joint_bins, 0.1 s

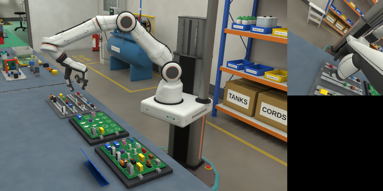R joints 44 37 77 -60 127 114, 377 -416 61, -2 0 -100, -93 37 2, 26, tips 21 34 176, 21 100 178, 9 62 105, -14 57 94, -30 55 85. Torso joints 360. Base. Camera 1355 882 605, -72 -60 -35, -64 76 3

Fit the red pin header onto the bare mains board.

128 129 129 129 126 129 47 128 129 128 128 127 128 128 128 128 128 128 128 128 128 128 128 128 128 128
